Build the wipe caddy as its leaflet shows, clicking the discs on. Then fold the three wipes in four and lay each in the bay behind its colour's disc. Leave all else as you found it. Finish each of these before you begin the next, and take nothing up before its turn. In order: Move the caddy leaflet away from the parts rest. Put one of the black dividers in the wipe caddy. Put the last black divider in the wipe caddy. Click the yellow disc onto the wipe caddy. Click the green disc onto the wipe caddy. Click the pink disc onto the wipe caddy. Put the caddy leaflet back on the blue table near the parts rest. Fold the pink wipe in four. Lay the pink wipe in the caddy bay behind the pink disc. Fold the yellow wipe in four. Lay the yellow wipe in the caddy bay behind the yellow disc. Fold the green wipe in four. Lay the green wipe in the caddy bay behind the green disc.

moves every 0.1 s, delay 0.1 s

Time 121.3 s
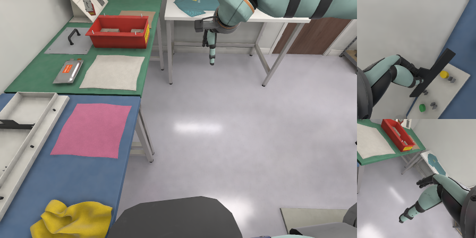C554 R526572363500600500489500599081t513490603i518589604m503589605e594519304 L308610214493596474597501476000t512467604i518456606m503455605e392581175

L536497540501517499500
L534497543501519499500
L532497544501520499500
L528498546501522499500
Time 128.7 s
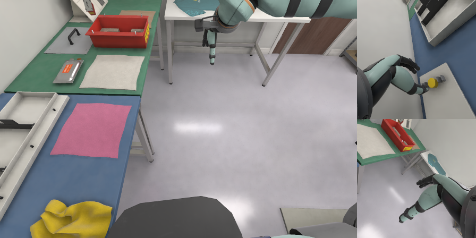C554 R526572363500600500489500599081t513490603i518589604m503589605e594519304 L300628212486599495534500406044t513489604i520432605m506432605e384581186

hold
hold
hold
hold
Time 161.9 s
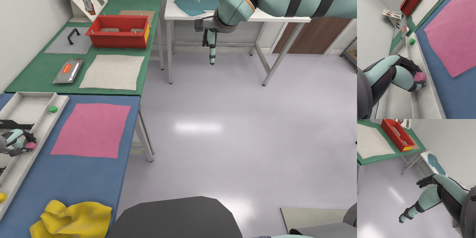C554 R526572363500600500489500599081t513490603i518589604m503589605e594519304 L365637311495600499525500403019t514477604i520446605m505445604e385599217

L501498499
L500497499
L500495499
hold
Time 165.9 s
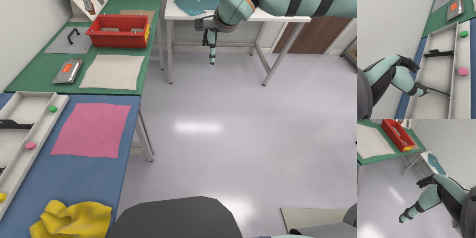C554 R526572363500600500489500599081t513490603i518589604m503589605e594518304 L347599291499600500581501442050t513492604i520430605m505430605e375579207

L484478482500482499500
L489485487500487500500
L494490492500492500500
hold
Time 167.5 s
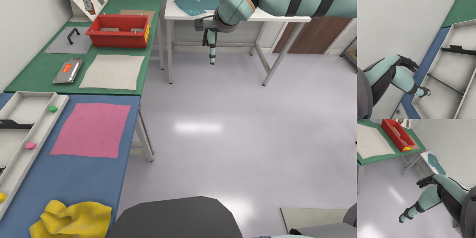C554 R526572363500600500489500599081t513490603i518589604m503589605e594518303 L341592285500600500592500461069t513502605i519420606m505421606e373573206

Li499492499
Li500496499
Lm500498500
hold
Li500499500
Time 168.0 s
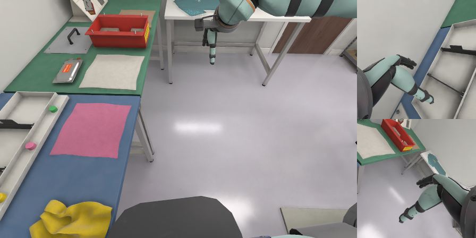C554 R526572363500600500489500599081t513490603i518589604m503589605e594518303 L341592285500600500592500461081t512511603i518411604m504410605e373573206

hold
hold
B500500502
B503497511
B507493526
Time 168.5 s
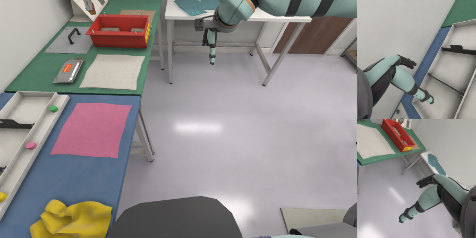C554 R526572363500600500489500599081t513490603i518589604m503589605e595518304 L341592285500600501592500461081t512511603i518411604m504410605e373573206

L503498500 B510489542
B513486555
B516484562
B516484564
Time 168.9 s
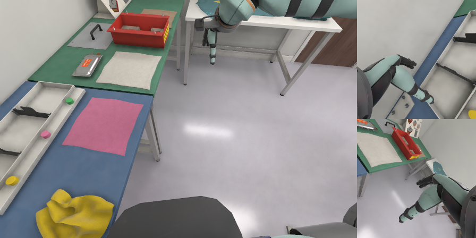C554 R526572363500600500489500599081t513490603i518589604m503589605e594519304 L341592285500600500592500460081t512511603i518411604m504410605e373573206

B515485560
L499499498 B513487551
B509490538
B504495521
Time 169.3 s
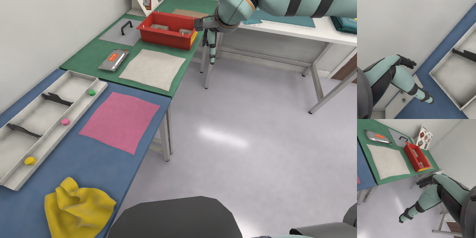C555 R526572363500600500489501599081t513490603i518589604m503589605e594518302 L341592285500600500592500460081t512511603i518411604m504410605e372573205

B502498510
B505496514
B509492527
B513488541
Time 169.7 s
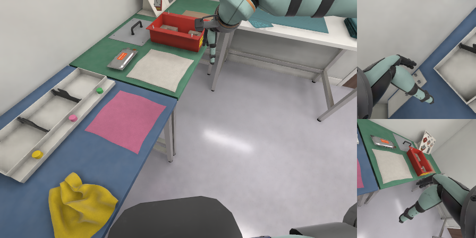C554 R526571363501600500488500599081t513490603i518589604m503589605e595519305 L341592285501600501592500461081t512511603i518411604m504410605e374573207

B517484552
B521482561
B523481568
B523480571
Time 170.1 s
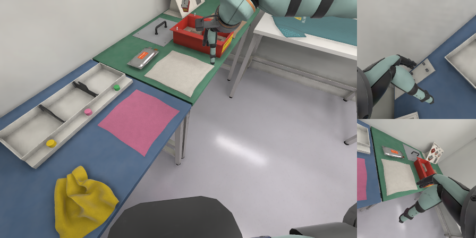C554 R526572363500600500489500599081t513490603i518589604m503589605e593519304 L341592285500600500592500460081t512511603i518411604m504410605e372573206

B523481570
B522482566
B519483558
B516486548
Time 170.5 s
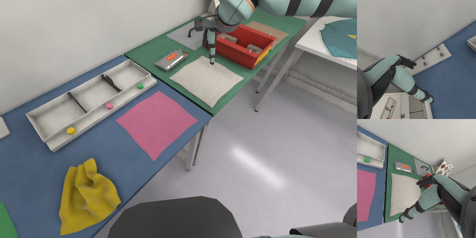C554 R526572363500600500489500599081t513490603i518589604m503589605e594518303 L341592285500600500592500460081t512511603i518411604m504410605e373573205

B512490536
B507494521
hold
hold
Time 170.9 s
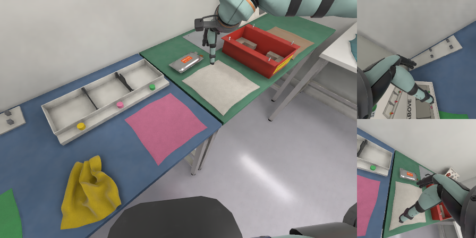C554 R526572362500600500489500599081t513490603i518589604m503589605e594518303 L341592285500600500592500460081t512511603i518411604m504410605e373573205

hold
hold
hold
hold
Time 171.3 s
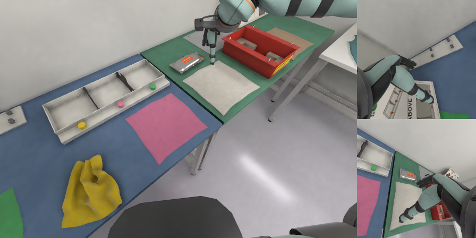C554 R526572363500600500489500599081t513490603i518589604m503589605e594518304 L341592285500600501592500461081t512511603i518411604m504410605e373573206

R501496499 L501495499e499493498
R501488497e499491498 L501489498e498480495
R501481497501500500500e499484497 L501482497e497470494
R502476498e497479496 L501476497501500500500e497464495
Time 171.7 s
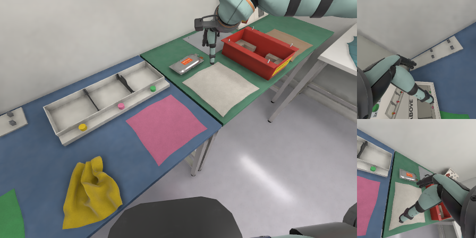C553 R526571365500600500488500599081t513490603i518589604m503589605e594520304 L341592287500600501592500460081t512511603i518411604m504410605e372571206

R502473498e497478496 L502472498e496462496
R501477499e497481497 L502477500e497469499
R501483500e498484499 L501482500e499476500
R501482501e498482498 L501480500e499474499
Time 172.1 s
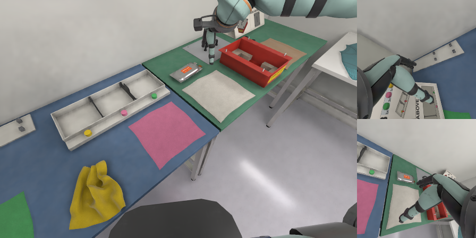C552 R525570368500600500488500599081t513490603i518589604m503589605e592518306 L341591290500600501592500461081t512511603i518411604m504410605e371564207

R501479500e498480498 L501478500e499472499
R502478498e498479498 L501478498e499471499
R502478498e498478498 L501477498e499470499
R501479499e497479499 L501477498e499470500
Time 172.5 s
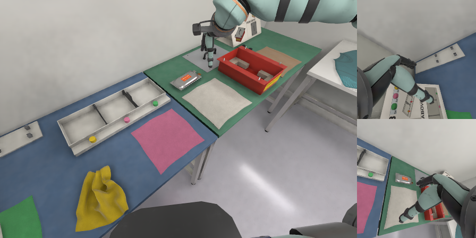C551 R525571370500600500489500599081t513490603i518589604m503589605e591519308 L340592293500600501592500461081t512511603i518411604m504410605e370562209

R501479500e497479499 L502478499e499470500
R501481500e498480499 L501480500e499471500
R501485500e498482500 L501484500500500500500e499474500
R502492500e499488501 L501491499e500481500
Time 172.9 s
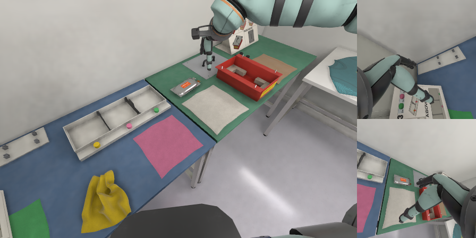C550 R525573373500600500488500599081t513490603i518589604m503589605e590520309 L340594295500600501592500461081t512511603i518411604m504410605e369559211

hold
L502499499500500500500
hold
hold
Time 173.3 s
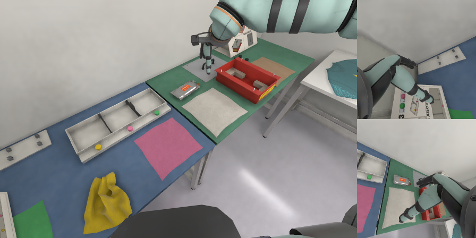C550 R525575373500600500489500599081t513490603i518589604m503589605e590521310 L340596295500600501592500461081t512511603i518411604m504410605e369559211

hold
L498497486500495499500t500489501i500505501m500506500
L495497473500488497500t500484501i500511501m500511500
L493497462500483496500t500484501i500512501m500512500
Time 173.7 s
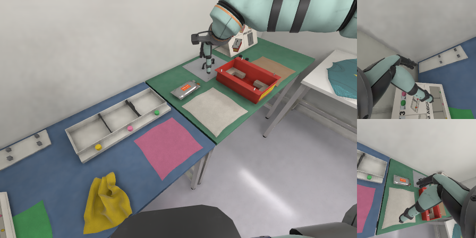C550 R525575373500600500488500599081t513490603i518589604m503589605e590521309 L338595288503600501596497472069t513499604i518419605m504418605e370560207

L492498454499480495500t500487500i500512500m500512500
R501498498 L491499450499478494500t500493500i500511500m500512500
L490498450499477494500t500494500i500511500m500512500
L490498450499477494500t500496500i500501500m500501500
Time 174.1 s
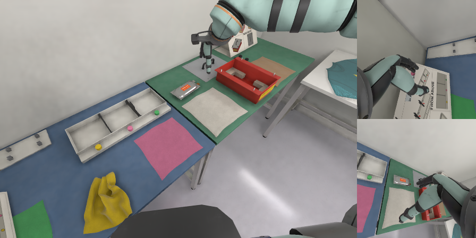C550 R525575373500600500489500599081t513490603i518589604m503589605e590521310 L335595269511599504599489501048t513490604i518430605m504430605e374561196

L491499451499478494500t501489500i500503500m500501500
L492501452499478495500t500497500i500503500m500503500
L493503454499478495500t500495500i500506500e510506482
L494506457500478495500t500502500i500502500m500502500e509513487
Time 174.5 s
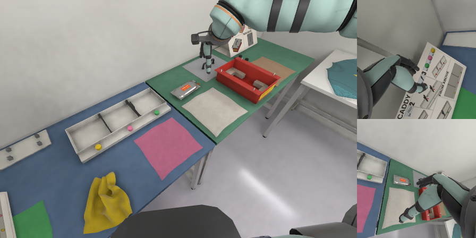C550 R525575373500600500488500599081t513490603i518589604m503589605e590521310 L331596248517598508592481533038t513484604i518434606m504433605e379562186

L496509461500479496500t500502500i500501500m500502500
L498511465500480497500
L499511469500482498500e509505488
L500510475500486498500e508514493
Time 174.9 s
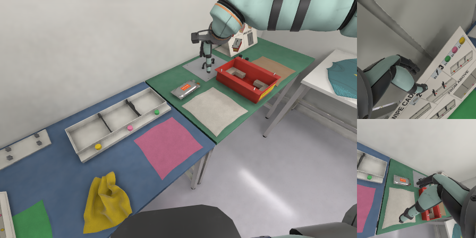C550 R525575373500600500489500599081t513490603i518589604m503589605e590521310 L329602232519597516575475561038t513486604i518435606m504435605e383564180

L500507483501490498500e505512497
R501499500499500500500 L501503491500494499500
hold
hold
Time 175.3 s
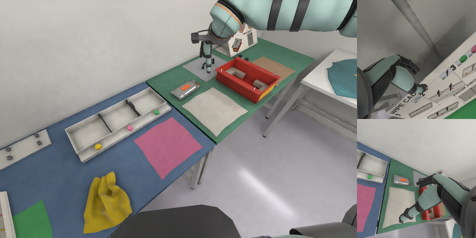C550 R525575373500600499489501599081t513490603i518589604m503589605e590521310 L329604229519597518570474566038t513486604i518435606m504435605e385567179

hold
L504507500500499500500t500498500i500503500m500503500
L506517499t500495500i500506500m500505500
L505520499500499501500m500505500
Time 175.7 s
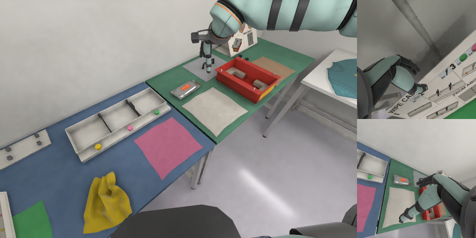C550 R525575373500600499489501599081t513490603i518589604m503589605e590521310 L331609229519597517570474567032t513484604i518439606m504438605e385569179

L503519499t500496500m500504500
L502516499t500497500i500503500m500501500
L502512500t500491498i500507498m500503499e503513502
L501505500t500499500i500502500m500501500
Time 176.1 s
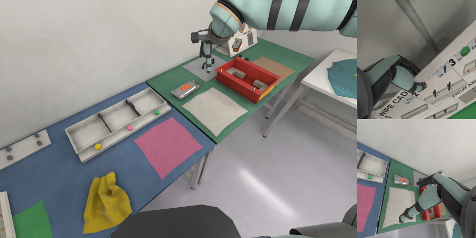C550 R525575373501600499489501599081t513490603i518589604m503589605e590520310 L331616229518597518569475567022t513478604i518445605m504442605e387574179

L501500500i500499500
Li500496501
hold
Lt500498500i500503500m500503500
Lt500495500i500505500m500505500
